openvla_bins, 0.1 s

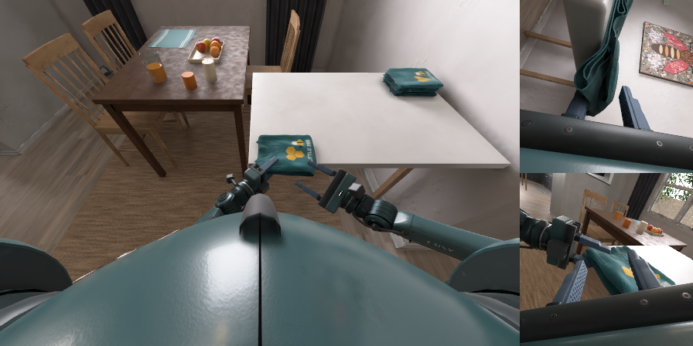R 134 4 525, -77 -48 41, 51 -86 -6, 59. L 49 -27 617, 67 -59 45, 0 -61 -79, 39. Base. Head 0 54. Camera 1285, 0 -58 -81

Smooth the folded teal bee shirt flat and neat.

133 131 129 122 123 138 138 128 128 128 128 128 128 91 128 128 128 128 128
